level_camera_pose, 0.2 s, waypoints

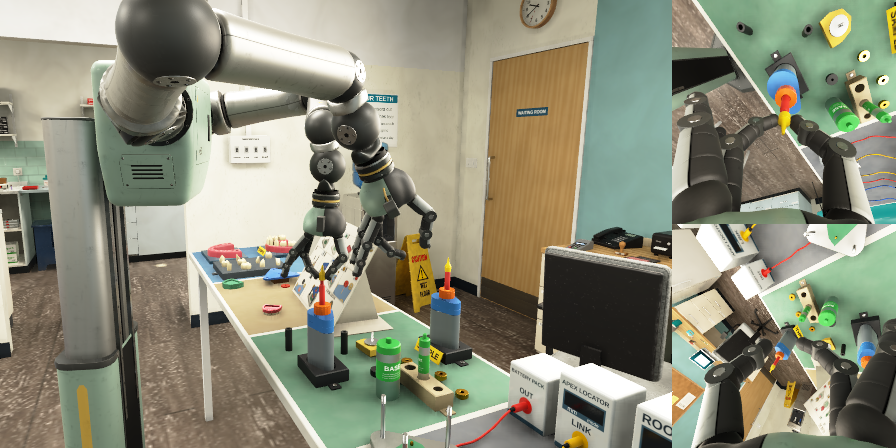R 131 180 800, 43 87 24, -90 44 2, 27, tips 0 -23 145, 23 103 129, 0 22 147, -23 102 129. L -30 285 1000, -5 100 1, 98 5 -17, 10, tips 0 15 145, 23 -89 140, 0 -13 146, -23 -79 144. Base. Camera 525, 0 17 98, 100 0 0
R533545450543587524410544502027t500500500i500500500m500500500r500500500 L493571500495600501598505483010t500500500i500500500m500500500r500500500 B500500500

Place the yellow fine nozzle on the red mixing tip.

Ri500499500r500499500 L493572500495600501598505483000t500492496m500514494
